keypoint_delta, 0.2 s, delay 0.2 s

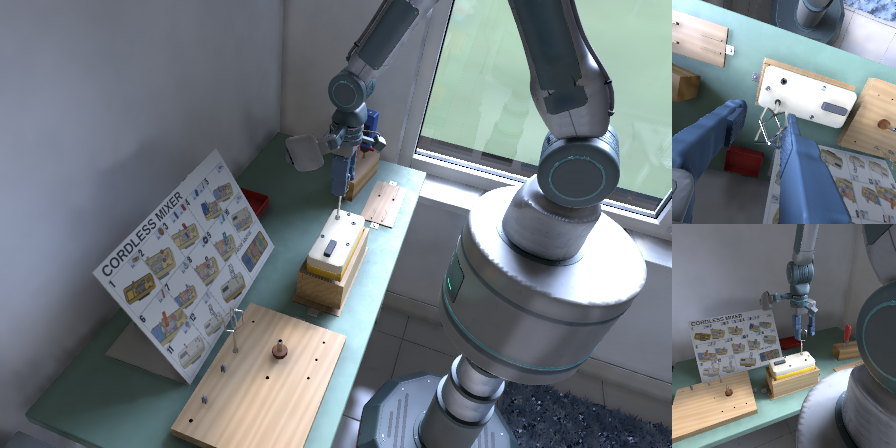R 75 651 863, 1 100 0, -33 0 -94, 46. Base. Camera 1661, 7 66 75, 99 -10 0

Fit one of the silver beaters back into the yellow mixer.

R500500499499500496502500505 B500500500
